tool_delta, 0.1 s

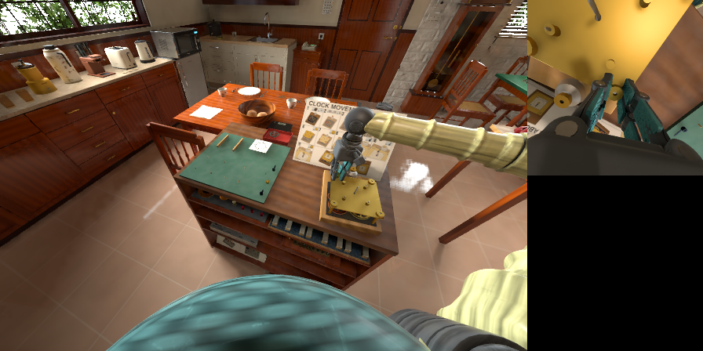R 301 506 507, 0 100 -1, -100 0 6, 19. Base. Camera 609, 0 71 70, 100 0 0

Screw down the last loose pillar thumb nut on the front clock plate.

R500500500500500552494 B500500500
